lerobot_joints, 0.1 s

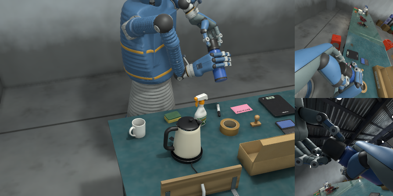R joints 122 29 8 126 -47 102 29, 676 -204 350, 67 74 -4, 55 -46 70, 0, tips 27 63 194, 37 95 197, 8 81 195, -21 86 190. L joints 128 -5 84 98 88 92 7, 580 -209 430, 52 -49 -70, -38 -87 32, 63, tips 26 -29 198, 37 -116 200, 6 -119 200, -22 -111 194. Torso joints 242. Camera 1196 -2027 1288, -43 71 -56, 86 51 -2
{"right_j1.pos": 121.8, "right_j2.pos": 28.9, "right_j3.pos": 8.0, "right_j4.pos": 126.0, "right_j5.pos": -46.6, "right_j6.pos": 102.3, "right_j7.pos": 29.4, "right_grip.pos": 0, "right_thumb_x.pos": 26.9, "right_thumb_y.pos": 62.5, "right_thumb_z.pos": 194.2, "right_index_x.pos": 36.6, "right_index_y.pos": 95.3, "right_index_z.pos": 197.0, "right_middle_x.pos": 7.8, "right_middle_y.pos": 80.5, "right_middle_z.pos": 195.4, "right_ring_x.pos": -20.8, "right_ring_y.pos": 86.2, "right_ring_z.pos": 190.3, "left_j1.pos": 128.3, "left_j2.pos": -4.7, "left_j3.pos": 84.1, "left_j4.pos": 97.8, "left_j5.pos": 88.5, "left_j6.pos": 91.9, "left_j7.pos": 7.0, "left_grip.pos": 41, "left_thumb_x.pos": 25.8, "left_thumb_y.pos": -28.8, "left_thumb_z.pos": 197.8, "left_index_x.pos": 37.2, "left_index_y.pos": -116.3, "left_index_z.pos": 199.7, "left_middle_x.pos": 6.1, "left_middle_y.pos": -118.8, "left_middle_z.pos": 199.9, "left_ring_x.pos": -21.7, "left_ring_y.pos": -111.1, "left_ring_z.pos": 193.6, "t1.pos": 241.8}

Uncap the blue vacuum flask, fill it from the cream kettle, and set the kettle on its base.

{"right_j1.pos": 120.0, "right_j2.pos": 31.1, "right_j3.pos": 10.6, "right_j4.pos": 125.8, "right_j5.pos": -47.1, "right_j6.pos": 103.2, "right_j7.pos": 27.5, "right_grip.pos": 0, "right_thumb_x.pos": 27.7, "right_thumb_y.pos": 76.8, "right_thumb_z.pos": 190.4, "right_index_x.pos": 36.4, "right_index_y.pos": 88.1, "right_index_z.pos": 195.2, "right_middle_x.pos": 7.8, "right_middle_y.pos": 80.7, "right_middle_z.pos": 195.5, "right_ring_x.pos": -20.6, "right_ring_y.pos": 84.1, "right_ring_z.pos": 189.6, "left_j1.pos": 123.4, "left_j2.pos": -4.2, "left_j3.pos": 88.9, "left_j4.pos": 86.9, "left_j5.pos": 101.9, "left_j6.pos": 94.0, "left_j7.pos": 24.3, "left_grip.pos": 31, "left_thumb_x.pos": 28.4, "left_thumb_y.pos": -59.7, "left_thumb_z.pos": 192.0, "left_index_x.pos": 35.6, "left_index_y.pos": -97.2, "left_index_z.pos": 195.4, "left_middle_x.pos": 7.8, "left_middle_y.pos": -107.3, "left_middle_z.pos": 196.5, "left_ring_x.pos": -21.7, "left_ring_y.pos": -111.0, "left_ring_z.pos": 193.7, "t1.pos": 242.0}
